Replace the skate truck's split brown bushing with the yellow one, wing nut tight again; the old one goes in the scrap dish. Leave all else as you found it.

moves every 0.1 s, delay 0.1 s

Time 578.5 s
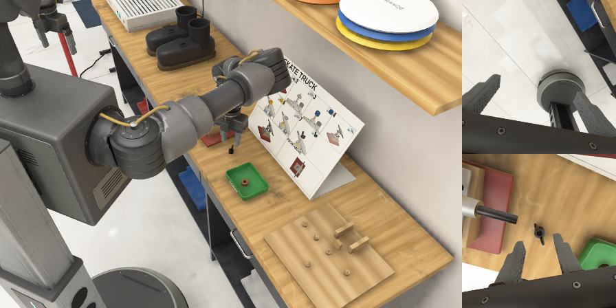C545 R498745504500600500588500452042e521641459 L350683556500600500592500461110e299606525

R501523499
R501520499
R500514500
R500507500
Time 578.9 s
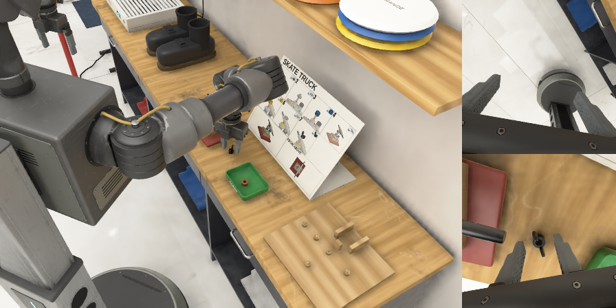C545 R498753504500600500588500452042e520647460 L350683556500600500592500461110e299606525

hold
hold
R500500500500500500467
hold
hold
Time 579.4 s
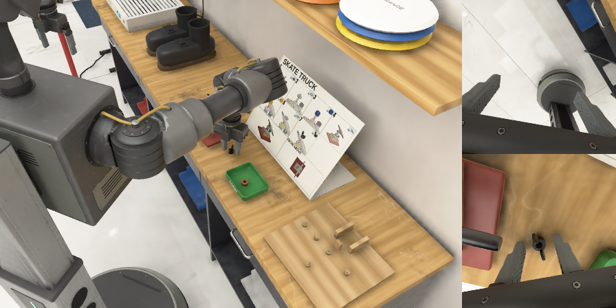C545 R498755504500600500588500452042e520648460 L350683556500600500592500461110e299606525

hold
hold
hold
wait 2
R499491502
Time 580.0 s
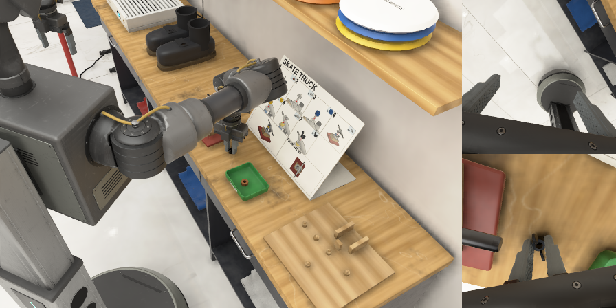C545 R498755504500600500588500452018e520648461 L350683556500600500592500461110e299606525

R497481506e498485503
R491469515e492477510
R486462524
R482457531
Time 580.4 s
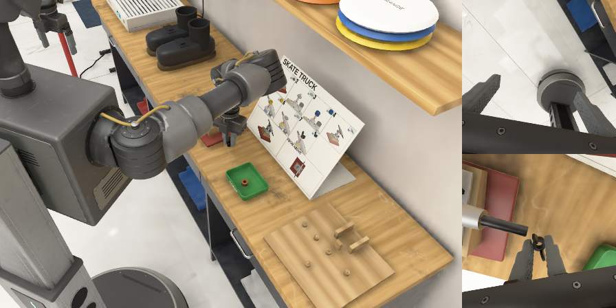C545 R495744509500600500588500452018e517641464 L350682556500600500592500461110e299606525

R481456533
R481455534
R481454534
R482455533
